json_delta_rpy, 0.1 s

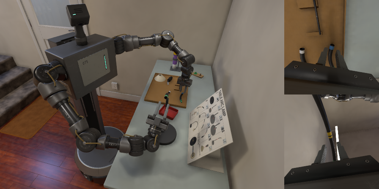R 584 44 299, -12 75 65, -97 -24 10, 34. L 502 555 46, 1 0 -100, 100 5 1, 27. Base. Camera 858 -533 863, -46 64 -62, 81 59 0

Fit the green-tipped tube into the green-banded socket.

{"left": {"position": {"x": 0.4, "y": 0.0, "z": -7.1}}}
